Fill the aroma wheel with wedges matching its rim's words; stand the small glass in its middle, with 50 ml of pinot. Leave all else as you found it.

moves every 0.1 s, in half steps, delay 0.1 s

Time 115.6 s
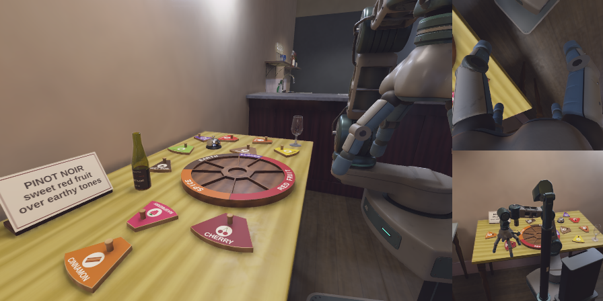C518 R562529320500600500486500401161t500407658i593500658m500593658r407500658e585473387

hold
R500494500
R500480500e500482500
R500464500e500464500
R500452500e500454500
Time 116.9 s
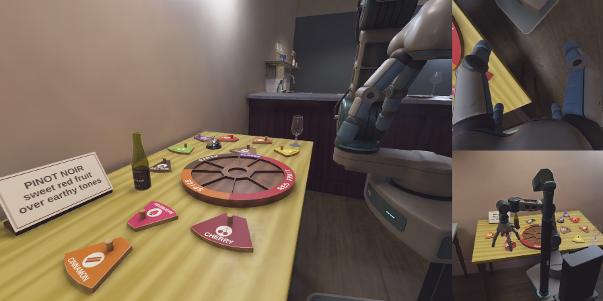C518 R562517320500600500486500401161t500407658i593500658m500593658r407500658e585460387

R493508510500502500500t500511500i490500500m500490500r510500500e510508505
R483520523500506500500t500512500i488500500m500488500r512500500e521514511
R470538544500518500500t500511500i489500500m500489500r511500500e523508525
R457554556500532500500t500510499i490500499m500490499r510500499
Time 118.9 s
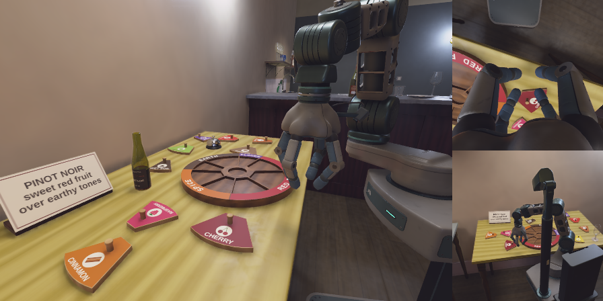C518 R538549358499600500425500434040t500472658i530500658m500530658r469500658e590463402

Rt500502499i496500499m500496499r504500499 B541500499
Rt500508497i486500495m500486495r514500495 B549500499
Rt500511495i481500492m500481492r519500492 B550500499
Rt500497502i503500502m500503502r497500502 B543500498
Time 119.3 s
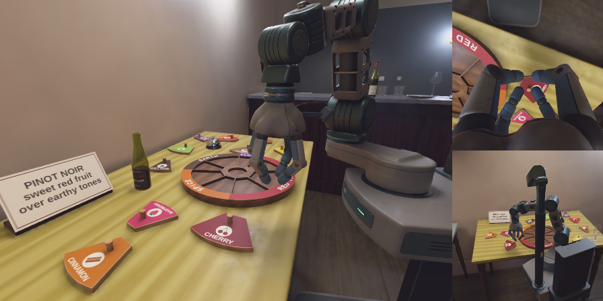C518 R518549361500600500425500434017t500481654i517500653m500517653r482500653e570463405

Rt500492504 B531500499
B515500499
Rt500496501
hold
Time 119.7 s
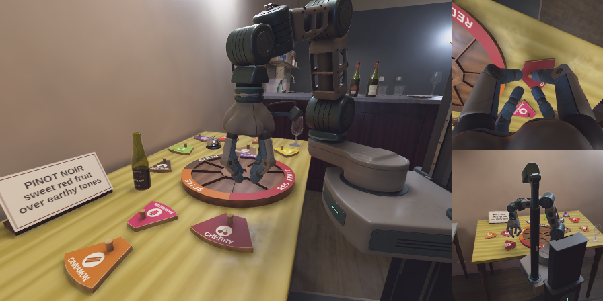C518 R509550362500600500425500434032t500474658i525500657m500525657r475500657e562463407

hold
hold
hold
hold
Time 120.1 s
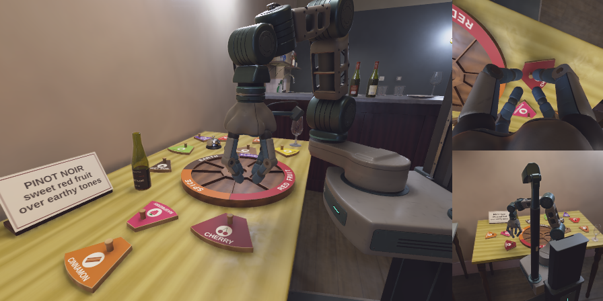C518 R510549362500600500425500434033t500474657i526500657m500526657r474500657e562463407

hold
R490510499500506500500
R480522497500514500500
R466538496500532500500
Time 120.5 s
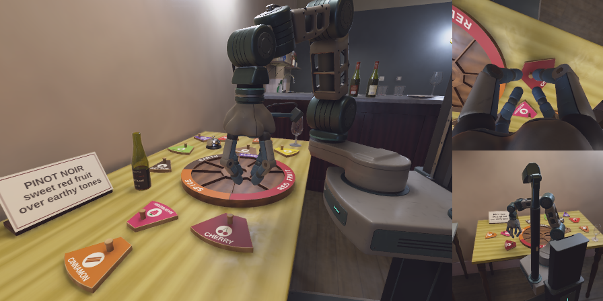C518 R508551362500600500423500436033t500474657i526500657m500526657r474500657e562463406

R458548494500550500500
R462558494500558500500
R470560496500554502500
R484552499500538502500
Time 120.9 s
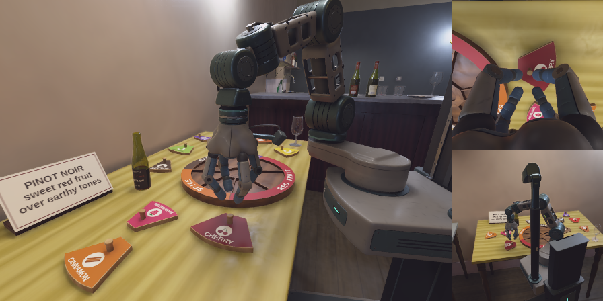C518 R500563361500600501404500472033t500474657i526500657m500526657r474500657e551468400

R496538500498518500500
R500520500498506500500
R500506502
R500500500
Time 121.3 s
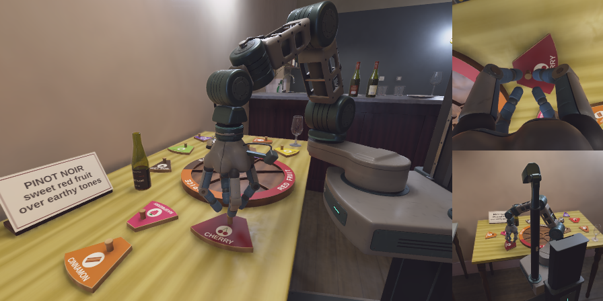C518 R499569361500600500402500480033t500474657i526500657m500526657r474500657e549469399

hold
R500502500t500505500i496500500m500496500r504500500
R502510500
R504518500i496500500m500496500r504500500
R502528500t500505500i496500500m500496500r504500500
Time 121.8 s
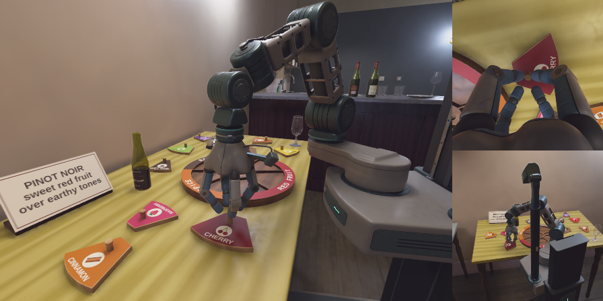C518 R499571361500600500402500480026t500478657i523500657m500523657r477500657e549470399

R500532500t500505500i496500500m500496500r504500500
R500526500t500505500i496500500m500496500r504500500
R500516500t500505500i496500500m500496500r504500500
Rt500505500i496500500m500496500r504500500
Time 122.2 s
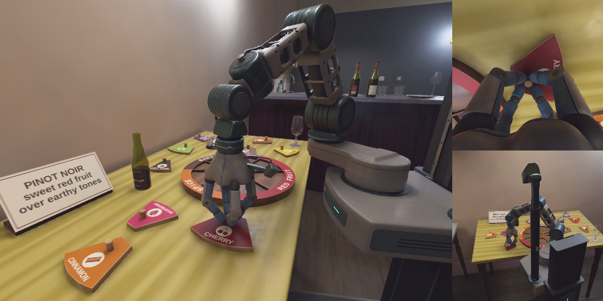C518 R499576361500600500402500480017t500483657i519500657m500519657r481500657e547471398

R500502500t500505500i496500500m500496500r504500500
Rt500503500i495500500m500496500r504500500
Rt500499500i501500500m500501500r504500500
R500496500i501500500r504500501
R500484500t500502499i497500499m500497499r501500500
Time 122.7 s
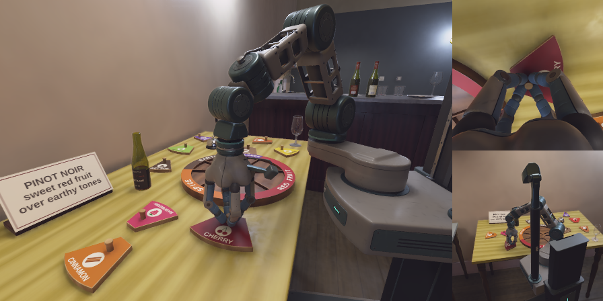C518 R499576361500600500402500480011t500487658i516500658m500517658r485500657e547471397

R500464502t500508496i488500495m500489495r508500495
R507436514500494500500t500513493i480500490m500481490r515500490
R514416531500484500500t500515492i477500487m500477487r520500487
R527430559500464500500r518500489
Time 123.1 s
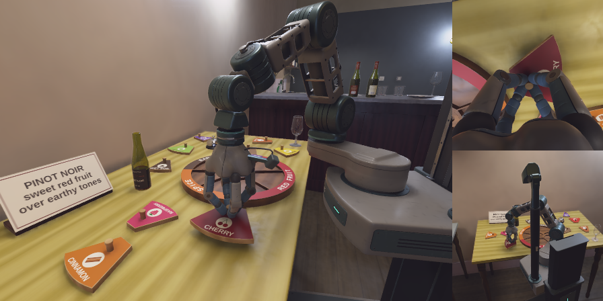C518 R500569362500600500402500478008t500488657i515500658m500515657r488500657e550468400

R536460582502442500500t500513493m500479488
R543484592502430500500
R543494592502428498500
R543498592500428498500
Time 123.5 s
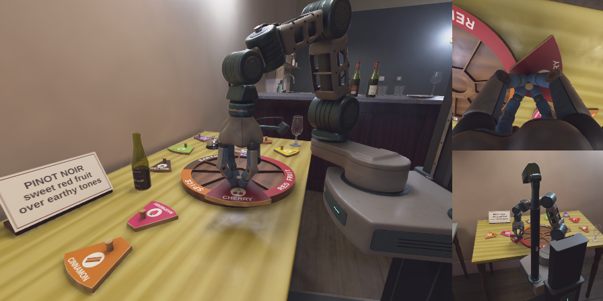C518 R508558380499600500421499439007t500489656i514500657m500515657r488500656e566462414

R541500592500428500500
R543500594502428500500
R543500592502428500500
R541502592502428498500
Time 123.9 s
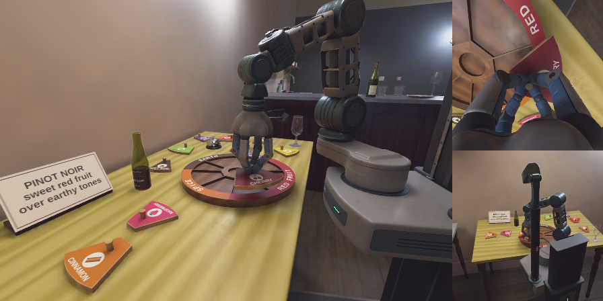C518 R516558397499600500457499410007t500489656i514500657m500515657r488500656e576460420

R541506590502428498500
R538522582502438500500
R532536568502450500500
R518542541502470500500
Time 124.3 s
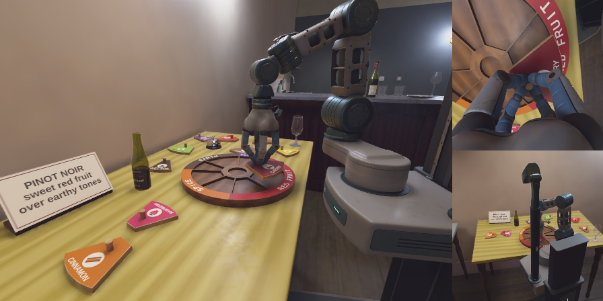C518 R525561416500600500506500400007t500489656i514500657m500515657r488500656e587459424

R507538514
R500522500m499479488r516500490
R500506498
R500500500
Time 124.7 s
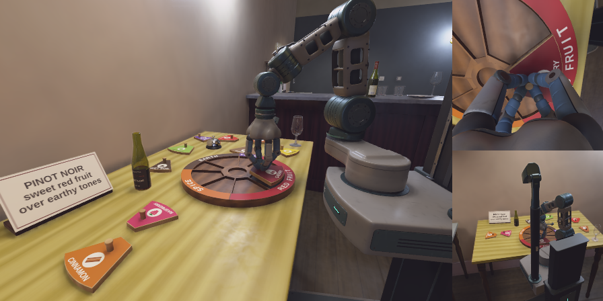C518 R527568421500600500519500402007t500489656i514500657m500515657r488500656e585459425

hold
R500500500498500498500
R498504498496504492500
R496508498495506484500i478500487m499478488r516500491
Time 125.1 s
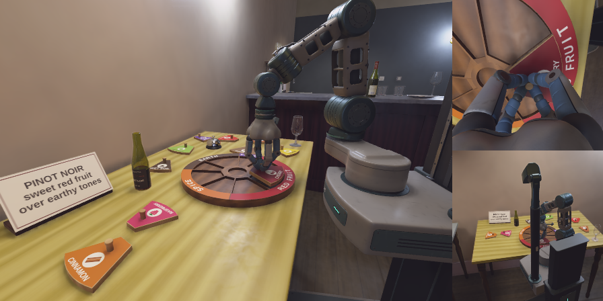C518 R527568421501600500519499402007t500489656i514500657m500515657r488500656e583460425

R496510498495504486500
R498510498m499478487e486508503
R502510500m499478487e498506502
R502510500m499478487e496504500
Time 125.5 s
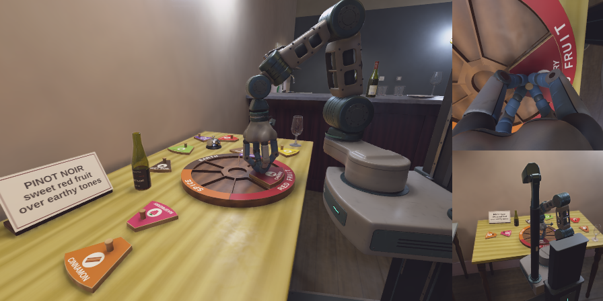C518 R527570421508600497516496401007t500489656i514500657m500515657r488500656e578461425

R498512500m499478487e494500500
R500512500m499478487e494502500
Rm499478487r515500491
Rm498478487
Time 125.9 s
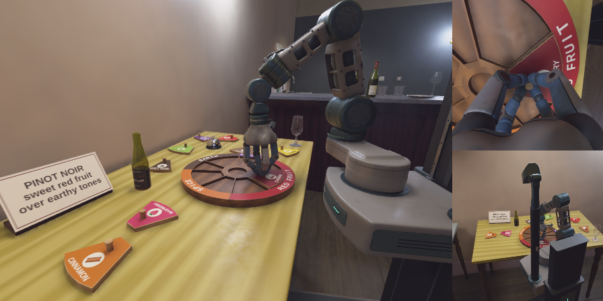C518 R527573421508600497516496401007t500489656i514500657m500515657r488500656e577462425

Rm498478487
Rm498478487
Rt500510495i482500490m499482490r512500494
Rt500504499i493500497m499493497r505500498
R500498500t500499500i501500500m500501500r499500500
Rt500497500i503500500m500503500r497500500
R500494500t500495499i505500499m500505499r495500499
R500482500t500486500i512500499m500512499r487500500
R500466502
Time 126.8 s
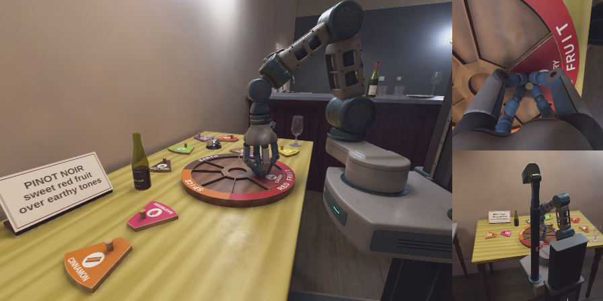C518 R527572421508600497516496401016t500485657i519500657m500519657r484500656e579461425

R499450528t500491501i507500500m500506500
R497442562500502500500r496500501
R497456596502504502500i499500500
R496480616502506502500i499500500
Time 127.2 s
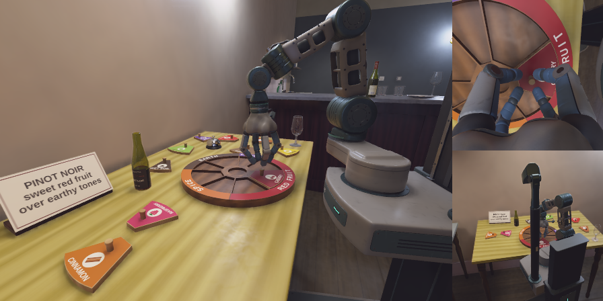C518 R527563427507600497515496401035t500474657i527500657m500527657r474500657e584460426

R497496626502510502500
R497500628502510504500
R497500628504510504500
R497500626504510504500e480520547
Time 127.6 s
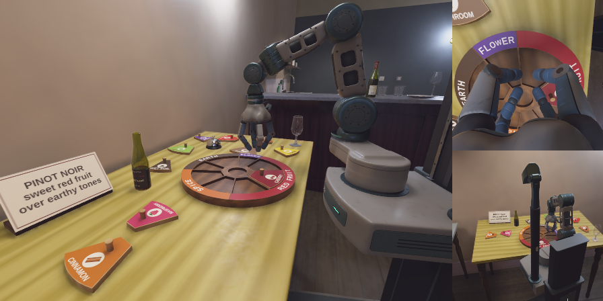C518 R526560453505600497510497401035t500473658i526500657m500527657r473500658e582462432

R495502626504510504500
R497502628504508504500
R495502628504508504500
R495504626502510504500
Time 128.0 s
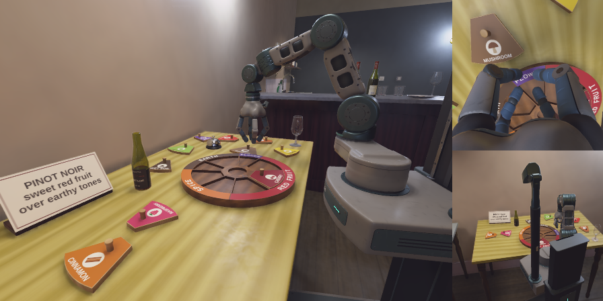C518 R526560481503600498503498400035t500473658i526500657m500527657r473500658e577466443

R496516616502508504500
R495530602504506504500
R495538562
R497540522502502502500
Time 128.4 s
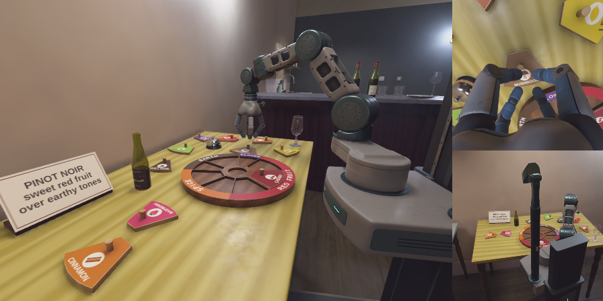C518 R525563505501600499497499400035t500473658i526500657m500527657r473500658e571474456

R496526502
hold
hold
R500500498
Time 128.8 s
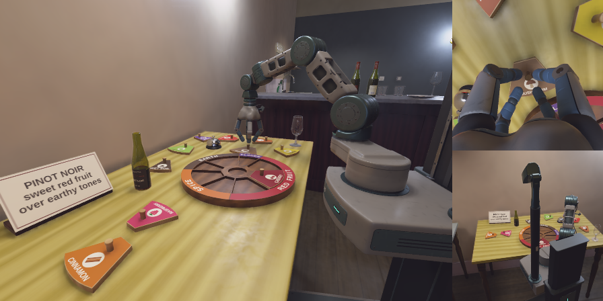C518 R524568509500600500496500400035t500473658i526500657m500527657r473500658e570477459

R500502498t500505500i496500500m500496500r505500500
R500510498
R500520496t500505500i496500500r505500500
R500530498t500505500i496500500m500496500r505500500
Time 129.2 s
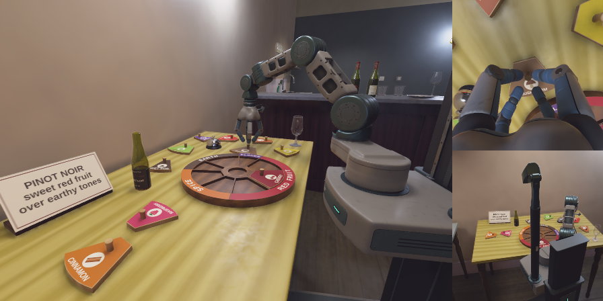C518 R524569508500600500496500400029t500477658i524500657m500524657r476500658e570477459

R500534500t500505500i496500500m500496500r505500500
R500528500t500505500i496500500r505500500
R500516500t500505500i496500500m500496500r505500500
R500506498t500505500i496500500m500496500r505500500
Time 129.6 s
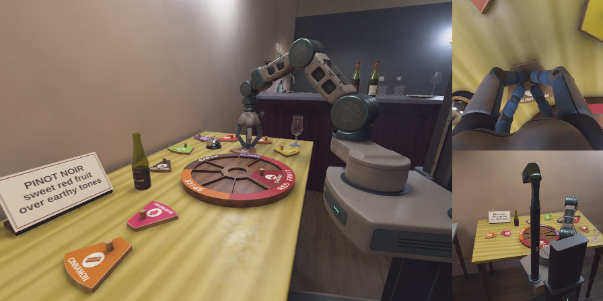C518 R524576508500600500496500400019t500483658i520500657m500520657r482500658e568479460

Rt500506500i496500501r505500500
R500500500t500506499i495500500m500496500r506500499
Rt500500499i495500500m500501500r501500499
R500498500t500504498i495500497m500495498r505500497
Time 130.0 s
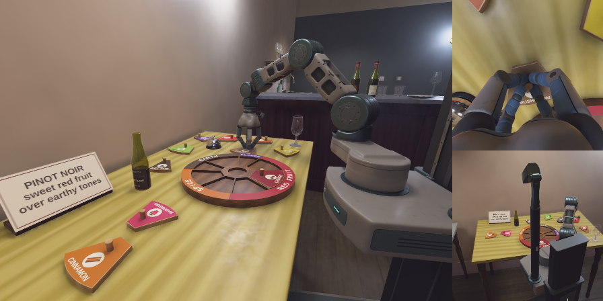C518 R524576508500600500496500400011t500488658i516500658m500518658r486500658e568479460

R500484500t500509495i488500493m500487493r513500493
R498466498t500513493i482500489m500481490r520500489e510494491
R493436488500508500500t500510495i486500492m500485492r516500492e515482479
R489416473500520500500i486500492m500484492r516500491
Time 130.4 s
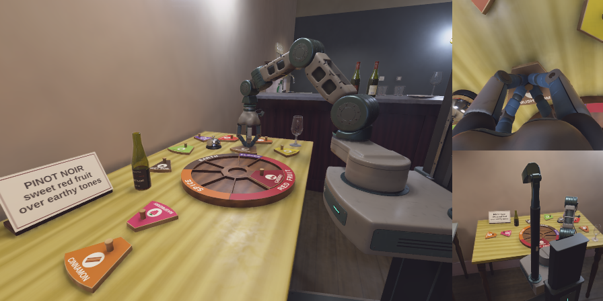C518 R524573508500600500496500400008t500489657i514500657m500516657r487500657e569478460

R480428455500542500500t500511494i484500490m500482490r518500490
R473458443500560500500t500512493i482500489m500480489r520500488
R471482439500570500500t500513493i481500489m500480488
R473492437498572500500
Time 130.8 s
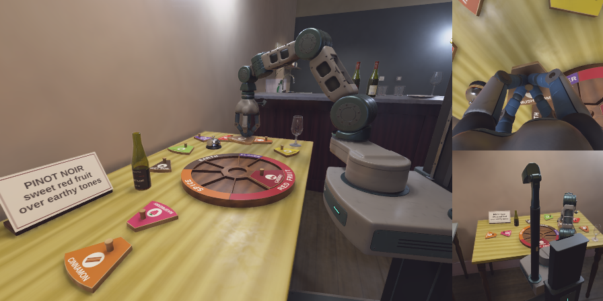C518 R520559499499600501468501405007t500490657i513500657m500516657r488500657e571471452

R473498437498574500500t500512493
R471500437498574500500
R471500437498574500500
R473498439500572500500
